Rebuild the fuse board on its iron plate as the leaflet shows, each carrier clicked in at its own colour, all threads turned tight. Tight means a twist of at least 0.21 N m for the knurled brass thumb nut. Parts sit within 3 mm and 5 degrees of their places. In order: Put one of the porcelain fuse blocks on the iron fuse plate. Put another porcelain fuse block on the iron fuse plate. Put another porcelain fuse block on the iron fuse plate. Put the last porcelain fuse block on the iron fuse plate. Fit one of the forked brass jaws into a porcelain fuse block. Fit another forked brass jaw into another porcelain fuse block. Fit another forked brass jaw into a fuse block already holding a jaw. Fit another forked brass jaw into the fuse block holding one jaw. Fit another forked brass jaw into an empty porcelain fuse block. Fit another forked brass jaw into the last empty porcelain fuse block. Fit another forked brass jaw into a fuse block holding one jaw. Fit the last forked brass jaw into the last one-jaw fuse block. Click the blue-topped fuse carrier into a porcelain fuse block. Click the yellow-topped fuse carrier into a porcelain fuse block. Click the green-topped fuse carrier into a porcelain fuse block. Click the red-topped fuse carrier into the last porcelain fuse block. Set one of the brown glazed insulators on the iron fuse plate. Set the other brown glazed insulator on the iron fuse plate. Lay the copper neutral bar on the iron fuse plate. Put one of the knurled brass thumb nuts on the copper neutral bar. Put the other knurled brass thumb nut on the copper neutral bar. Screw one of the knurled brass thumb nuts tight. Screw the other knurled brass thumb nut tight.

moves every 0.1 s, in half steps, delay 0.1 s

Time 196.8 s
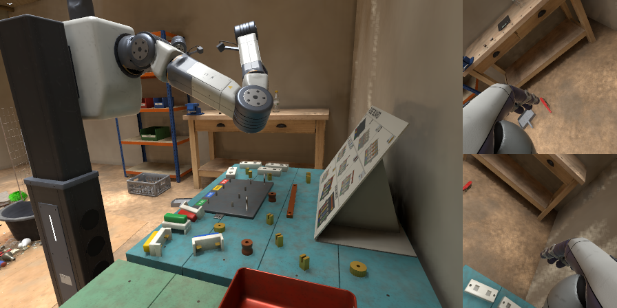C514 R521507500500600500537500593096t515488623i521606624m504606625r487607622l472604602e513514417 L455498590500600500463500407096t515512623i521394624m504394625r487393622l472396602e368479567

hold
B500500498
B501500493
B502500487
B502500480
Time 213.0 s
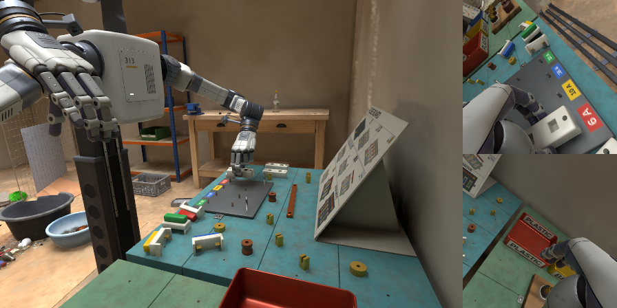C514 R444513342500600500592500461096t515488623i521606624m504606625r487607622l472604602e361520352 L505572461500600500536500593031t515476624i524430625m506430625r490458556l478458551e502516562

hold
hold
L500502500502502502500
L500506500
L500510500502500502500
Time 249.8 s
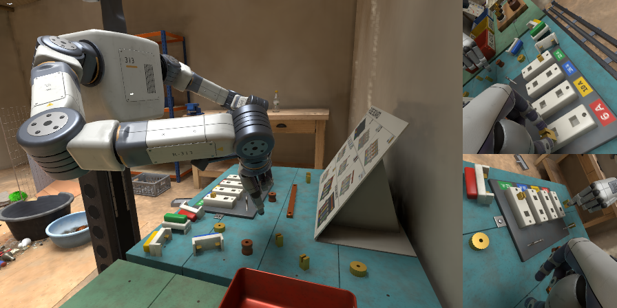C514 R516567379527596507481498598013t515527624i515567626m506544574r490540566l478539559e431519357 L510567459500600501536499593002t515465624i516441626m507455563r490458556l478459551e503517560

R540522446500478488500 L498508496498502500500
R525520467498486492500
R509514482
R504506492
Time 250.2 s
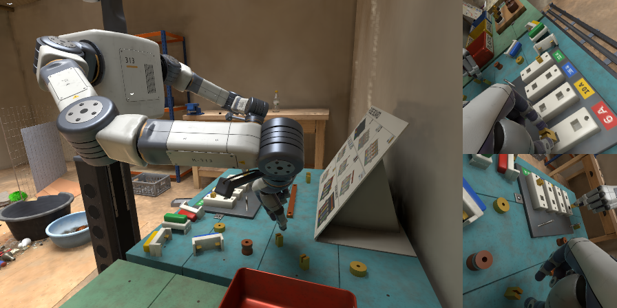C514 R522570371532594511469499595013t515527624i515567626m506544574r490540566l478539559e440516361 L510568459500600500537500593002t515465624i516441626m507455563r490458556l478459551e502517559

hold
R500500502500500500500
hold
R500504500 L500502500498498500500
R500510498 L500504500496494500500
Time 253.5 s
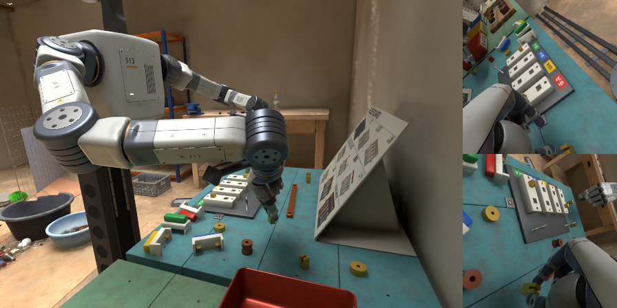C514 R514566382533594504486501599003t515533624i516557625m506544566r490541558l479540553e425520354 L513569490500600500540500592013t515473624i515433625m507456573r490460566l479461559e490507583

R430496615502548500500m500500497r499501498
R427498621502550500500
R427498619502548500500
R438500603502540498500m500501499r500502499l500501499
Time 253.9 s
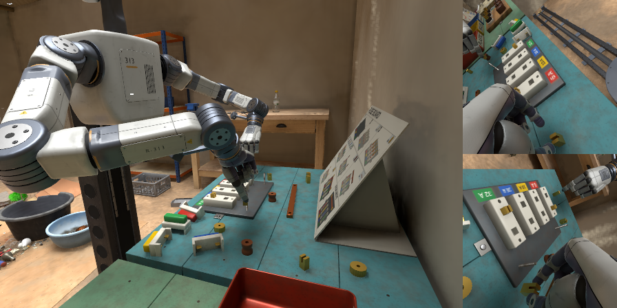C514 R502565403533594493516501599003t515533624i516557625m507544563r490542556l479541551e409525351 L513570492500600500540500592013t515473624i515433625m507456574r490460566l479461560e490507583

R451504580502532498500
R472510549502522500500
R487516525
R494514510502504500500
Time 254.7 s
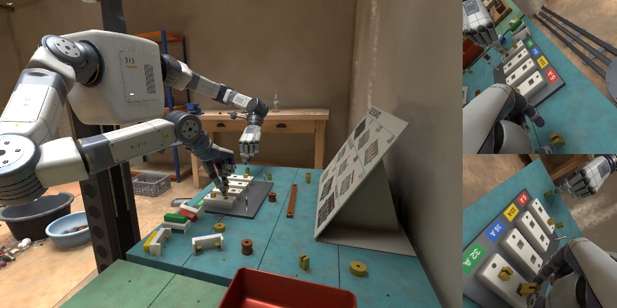C514 R492568417532594488537500593003t515533624i516557625m507545563r490543556l478542550e404530354 L513570492500600500540500591013t515473624i515433625m507456574r490460566l479461560e490507583

R500504502498504500500 L500508500
R502508502496510498500 L500516500
R502508502 L500526500500502500500
R502508502 L500532500
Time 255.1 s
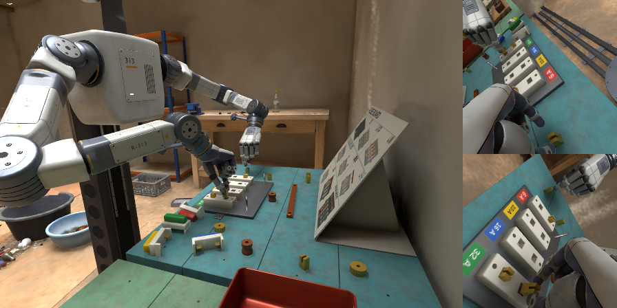C514 R493569418532593485541501591003t515533624i516557625m507545563r490543556l478542550e404531354 L513573492500600500541500591013t515473624i515433625m507456574r490460566l479461560e490508583

R500510500 L500530500
R500514500 L500522500
R498516500
R498516500
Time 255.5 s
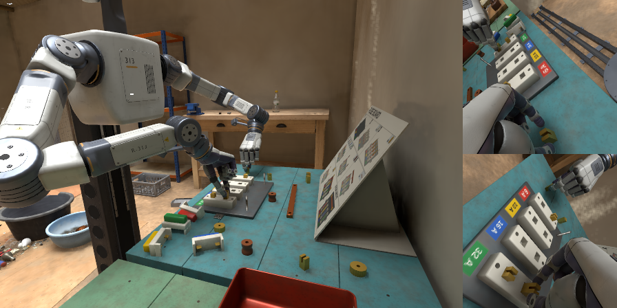C514 R493572418532593485541501591003t515533624i516557625m507545563r490543556l478542550e404532355 L513578492500600500541500591013t515473624i515433625m507456574r490460566l479461560e490510582

R500512500
R502508500 L500500500
R500506500
hold
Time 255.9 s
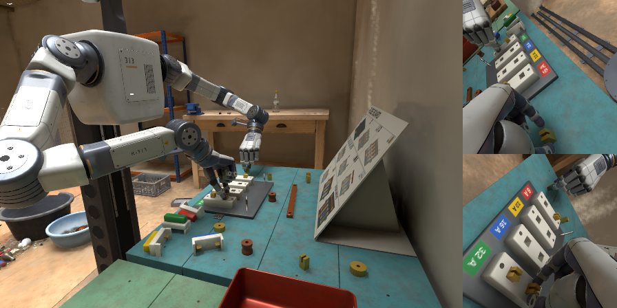C514 R493573418532593485541501591003t515533624i516557625m507545563r490543556l478542550e403533355 L513578492500600500541500591013t515473624i515433625m507456574r490460566l479461560e490510582

hold
Rt501506499i501495499 Lt499496500i500504500
Rt500501500i500501500
Rt500498500i500502500 Lt500496500i500505500
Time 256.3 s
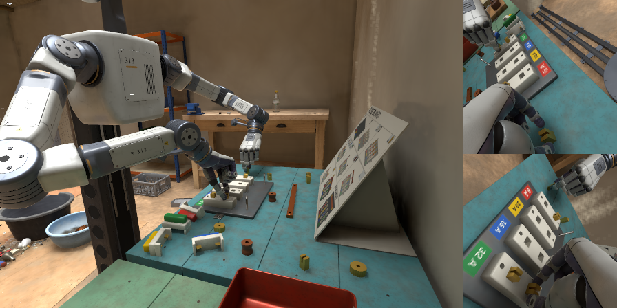C514 R493573418533593485541501591004t515531625i516556625m507545563r490543556l478542550e403533355 L513578492500600500541500591009t515470624i515436625m507456574r490460566l479461560e490510582

Rt500497500i499505500 Lt500496500i500505500
Rt500494499i499509500m500500502r500499502l500499501 Li500505500
R500502500i499511500m500497504r500496504l500499503 Lt500497500i501505500
R500490500t501499500i499512501m500499505r500499505l501498506 Lt501500500i500502500
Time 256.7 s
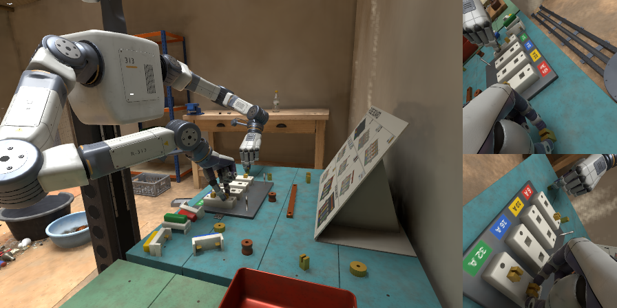C514 R493573418532593485541501591014t514526624i515565625m507543566r490541559l478540553e403533355 L513578491500600500541500591004t515467624i516441626m507456574r490460566l479461560e490510582

R502474498500502500500i499509501m500499508r500499503l500500504 Lt501495499i501505498r500500499l500500499
R508460490500510500500i499501500r500501504l500500502 Lt501491497i502509496m500500497r500500497l501500497
R513458479502520504500t500501500i500497500m500500505r500501503l500500502 L500498500t501490497e504492500
R528470455504544506500r500501503 L500484500t500490497i501509497m500500497r500500497l501499497
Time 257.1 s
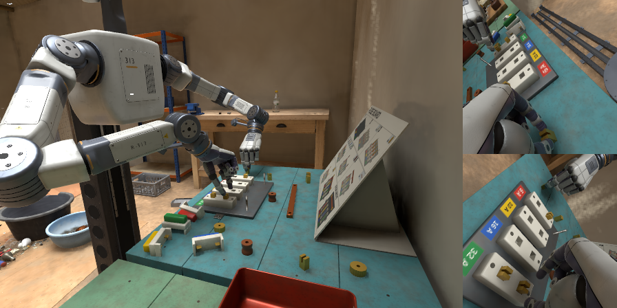C514 R495566415529594482550501587013t515527625i515568625m507543573r490542563l478540557e405531354 L513577492500600500541500591002t515466624i517442625m507456571r490460563l479461557e490509582

R545486432506568510500r500500502 L498468494m500500497r500500497l501500497
R557498414510586510500m499500501l500500502 L489450474m500500497l501500498
R560500404512594510500i500499500r500499501 L478442453502498500500t501491497m500500497r500500497l500500498
R562500397514598507500r500499501l501500501 L465454419
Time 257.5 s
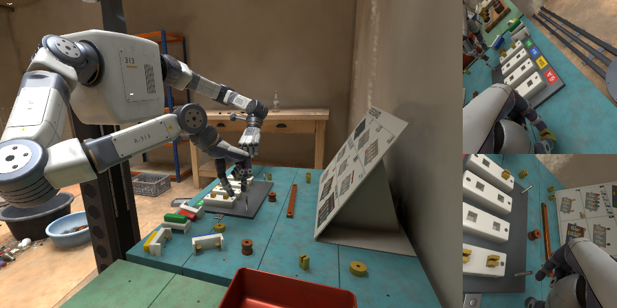C514 R504565399512597478587501550013t515527625i515567625m506543574r490541565l478540559e408534357 L511569487500600500541500591002t515466624i516442625m507456568r490460560l479461555e492508581

R564500395514600503500 L454478396500496502500m500500497r500499497l500500498
R564500393514600501500r500499501l501499501 L450494394500494502500
R562500393516600499500 L458500410m500500497r500499498l500499498
R560500396514600495500 L472506439
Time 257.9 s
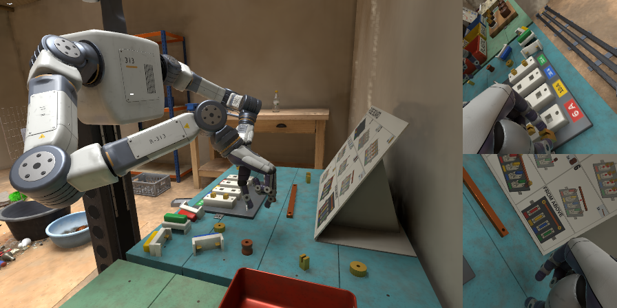C514 R516565378497599487598501482012t515527625i515567625m506543574r490540566l479539560e417538364 L502566467499600501538499593002t515466624i516442625m507456565r490459558l479461552e499515567

R558502398512600494500 L485512469498498500500m500499498r500499499
R556510400512596492500 L496510490
R552520408510588490500 L498504498r499499499l500499499
R539528430506568492500
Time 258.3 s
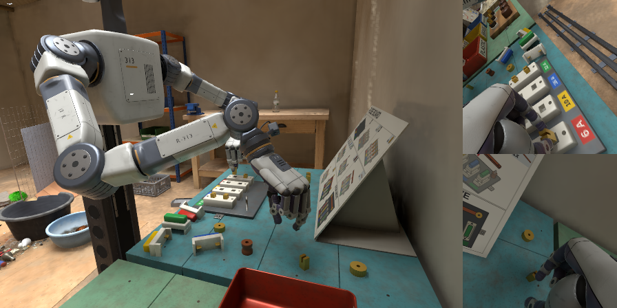C514 R527567358497600499566501425012t515527625i515567625m506543574r490540566l479539560e431537373 L500568463499600501537500593003t515466624i516442625m507455563r490458557l478459551e499518564

R524526455502544494500
R511516480498522496500 Lt502491497r500499499l500499500
R504506494
hold
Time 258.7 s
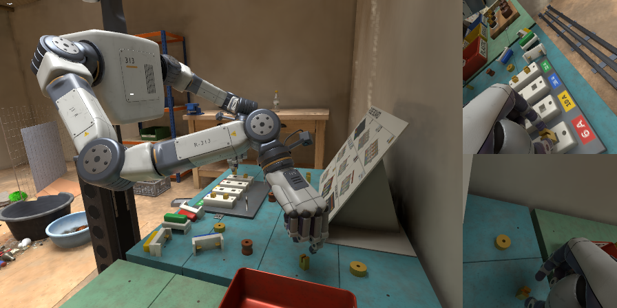C514 R531571352500600500549500413012t515527625i515567625m506543574r490540566l479539560e436536376 L500568463499600500537500593003t515466624i516442625m507455563r490457556l478458551e499518564

hold
hold
R500508500 L502504500498498500500
R500516498 L502506500496498500500
R500526498 L502512500
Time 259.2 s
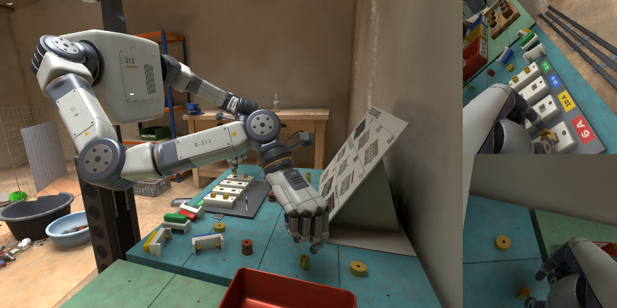C514 R531571352500600500549500413012t515527625i515567625m506543574r490540566l479539560e436537376 L500568463499600500536501593003t515466624i516442625m507455563r490457556l478458551e499518565

R500532498500502500500 L500516500
R500532498 L500520498
R500522498e498500498 L500518500
L500514500
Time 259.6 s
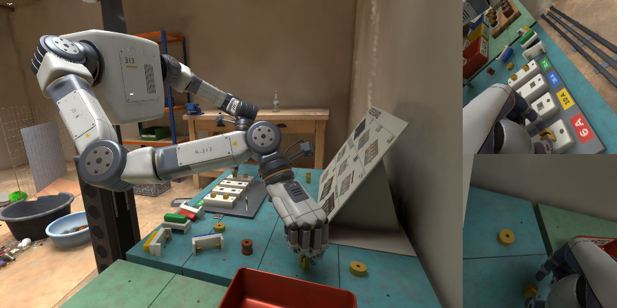C514 R531578352500600500549500413012t515527625i515567625m506543574r490540566l479539560e435538377 L500572462499600499536502593003t515466624i516442625m507455563r490457556l478458551e498520565

L500510500
L500506500
hold
hold
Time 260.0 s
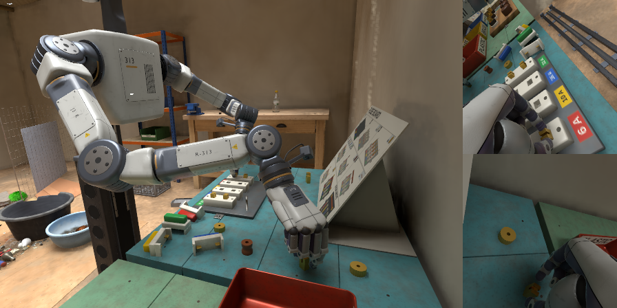C514 R531578352500600500548500413012t515527625i515567625m506543574r490540566l479539560e435537377 L500573462499600499536502593003t515466624i516442625m507455563r490457556l478458551e498520564

Rt500505500i500496500 Lt501495499i501505499
L500502500500498500500t500501500i500501500
Rt500505500i500495500 Lt500502500i500498500
Rt500505500i501495500 L500502500500500500500t500504500i499496500
Rt500505500i501495500 Lt500504500i499495500
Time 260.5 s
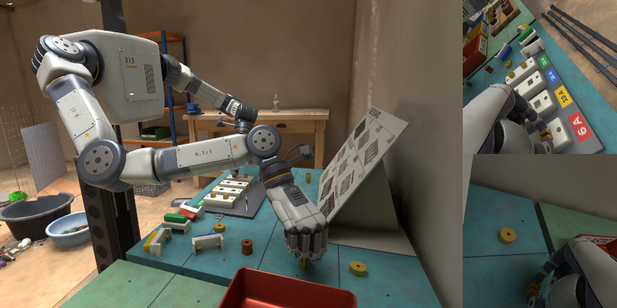C514 R531578352500600500548500413005t515532625i515562625m506543574r490540566l479539560e435537377 L500573462499600498535502594005t515468624i516441625m507455563r490457556l478458551e498520565

Rt500505500i501495500 L500498500
Rt500503499i500497499 L500488500t500501500
R500502500t501507497i501493497m500500498r500501498l500501498 L502474500i500496500m500500501r500500501l500500501e508486502
Rt501510496i501490496m501500497r500500497l501500497 L510460500500498500500m500502504r500500503l501502504e512478502
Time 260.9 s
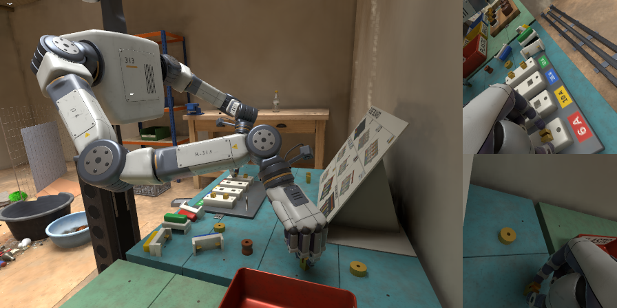C514 R531578352500600500548500413002t515534625i516560626m506543574r490540566l479539560e435537377 L500572462499600498536502593011t515471624i515437625m507455563r490457556l478458551e498519565

R500498500i501491497r500500497l501500497 L522456499500496500500t500501500m500503505r500503505l501503504
R500486502t501511497m500500497r500500497l501500497 L548468498500492500500m499500505r500502506l500501503
R498470504500496500500m500500497r500500497 L576484497500486500500m499500504r500501503l500500502
R493446516500486500500t501510497m500500497r500500497l500500498 L602496496502480500500r500500502
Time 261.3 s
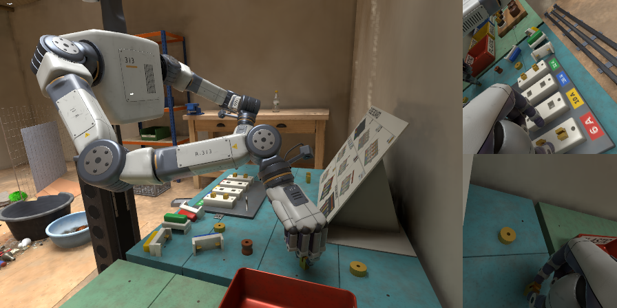C514 R531576352500600500549500413001t515535624i516559625m506543570r490540562l479539556e435537376 L507564462500600498532502595012t515472624i515434625m506457569r490460562l478460555e501516564

R487428535502470500500m500500497r500500497l500500498 L622500495502476500500m500500502r500500502l501500502
R474430563502448500500 L628500495502476500500m500500502r500501503
R463442586500430500500i502490497m500500497r500501497l500501498 L632500495500476498500m500500502r500500502l500500502
R458468602500416500500e441508466 L630500495502476498500m500500502r500500502l500500502
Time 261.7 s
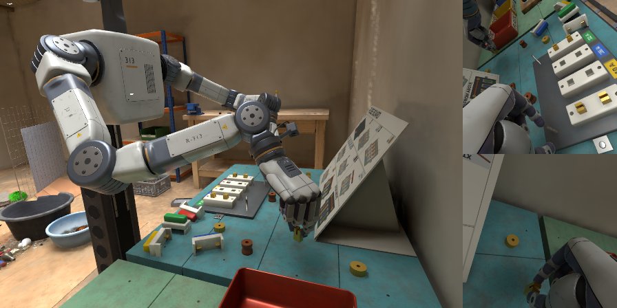C514 R527563361500600500570500429001t515535624i516560625m507544567r491540559l479539554e428538371 L532564461499600500516501599012t515472624i515433625m506457571r490460564l479460557e505515557

R456488610500410502500m500500497l500501498e443504466 L628504495502476498500m500500502
R454500612502406502500m500501498r499501499 L616516495502478498500
R454500614502406500500 L598528496500480498500m500499502l501501501
R454500614502408500500 L570530497500486498500
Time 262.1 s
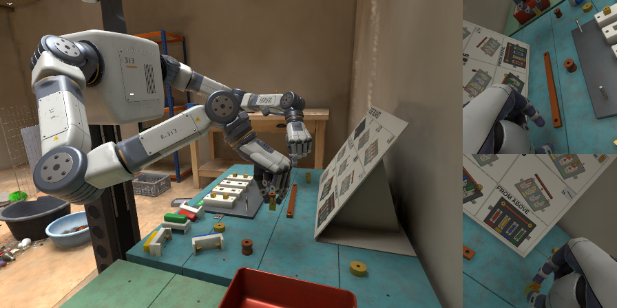C514 R517560387500600499600500493002t515535624i517559625m507544564r490541557l479541551e418538365 L559567460499600500498500600012t515472624i515433625m506457573r490460566l478460559e509515546

R452500614502408500500m500501499r500501499l500501499 L544526498502492498500e509498470
R452500614502406502500 L520514499502496498500
R454500612502406502500 L506504500500498498500
R456502612502408500500
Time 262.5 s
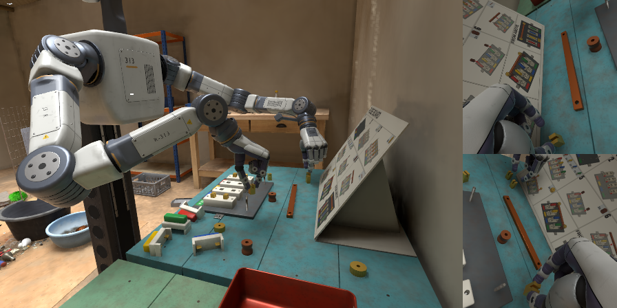C514 R508560407500600499588501548002t515535624i517559625m507545563r490542556l478542551e417537363 L565570460499600501494499600012t515472624i515433625m506456574r490460566l479461560e510515542

R458506610502410500500 L500502502
R464522594502424502500
R473534571502442502500
R484536541502466500500
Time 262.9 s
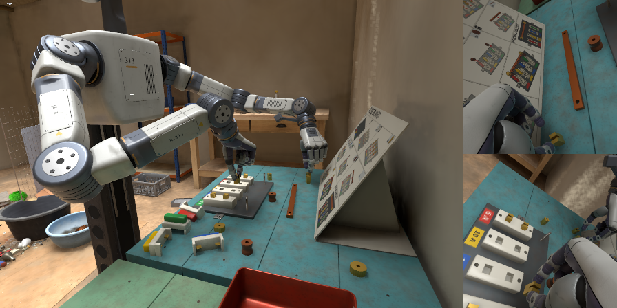C514 R500563427500600499548501588002t515535624i517559625m507545563r490542556l478542551e423537367 L565570460500600500494500600012t515472624i515433625m506456574r490460566l479461560e510515542

R493526520502482500500
hold
R500504502
R500502500
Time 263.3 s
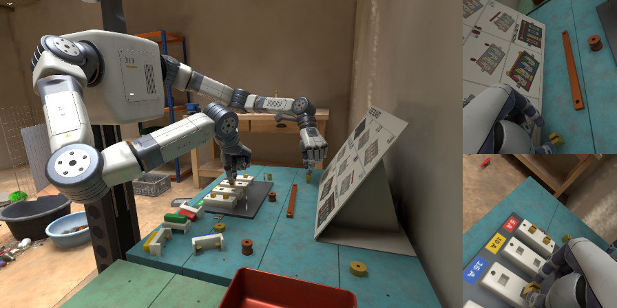C514 R498567431500600500536500593002t515535624i517559625m507545563r490542556l478542551e424538369 L565570460500600500494500600012t515472624i515433625m506456574r490460566l479461560e510515542

hold
hold
R500502498502504500500 L500506500
R500504496506506498500 L500514500
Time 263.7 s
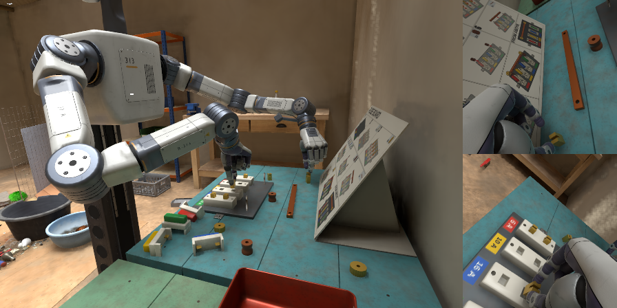C514 R498568431500600500537500593002t515535624i517559625m507545563r490542556l478542551e424538369 L565571460500600500494500600012t515472624i515433625m506456574r490460566l479461560e510515542

R500506496508508498500 L500526500
R500504496508508498500 L500532500
R500506498504504498500 L500530500
R500508500 L500522500
